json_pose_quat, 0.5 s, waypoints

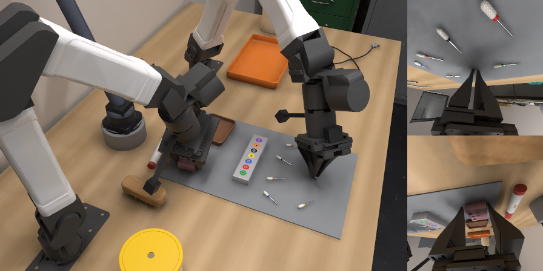R 182 -32 18, -2 47 -88, -100 -6 0, 51. L 436 53 17, 34 -39 -86, 75 66 0, 8. Camera 443 -536 625, -30 67 -68, 91 41 0
{"right": {"position": [0.182, -0.032, 0.018], "rotation": [0.167, -0.706, 0.666, 0.175], "gripper": 0.051}, "left": {"position": [0.436, 0.053, 0.017], "rotation": [0.245, 0.397, 0.878, -0.110], "gripper": 0.008}}

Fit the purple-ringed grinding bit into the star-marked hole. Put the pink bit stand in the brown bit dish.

{"right": {"position": [0.180, -0.032, 0.019], "rotation": [0.165, -0.703, 0.670, 0.172], "gripper": 0.029}, "left": {"position": [0.438, 0.052, 0.017], "rotation": [0.251, 0.398, 0.876, -0.110], "gripper": 0.000}}
